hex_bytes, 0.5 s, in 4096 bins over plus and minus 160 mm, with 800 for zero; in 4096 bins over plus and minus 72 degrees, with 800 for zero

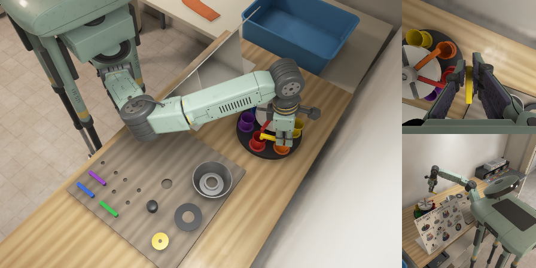R 272 760 462, 24 97 -6, -26 0 -97, 11. Base. Camera 1826, 3 85 53, 100 -4 0

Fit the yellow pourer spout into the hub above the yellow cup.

AE03657C5822805776F29800800800
